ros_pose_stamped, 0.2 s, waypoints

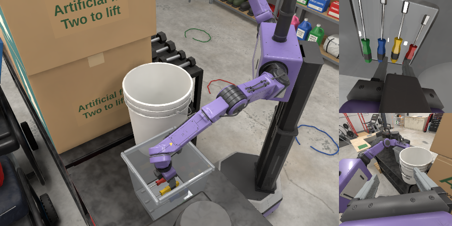R 440 -80 1459, -14 90 -41, 98 19 8, 94. L 461 616 960, -15 -15 -98, 72 -70 0, 42. Camera 331 1334 2045, 13 -71 -69, -98 -18 0
right_pose: {position: {x: 0.4396, y: -0.0800, z: 1.4590}, orientation: {x: -0.519, y: -0.659, z: -0.372, w: 0.398}}
right_gripper: {position: 0.0940}
left_pose: {position: {x: 0.4615, y: 0.6159, z: 0.9605}, orientation: {x: 0.916, y: 0.387, z: -0.098, w: 0.041}}
left_gripper: {position: 0.0421}

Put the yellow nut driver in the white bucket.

left_pose: {position: {x: 0.4688, y: 0.6226, z: 0.9574}, orientation: {x: 0.918, y: 0.388, z: -0.073, w: 0.026}}
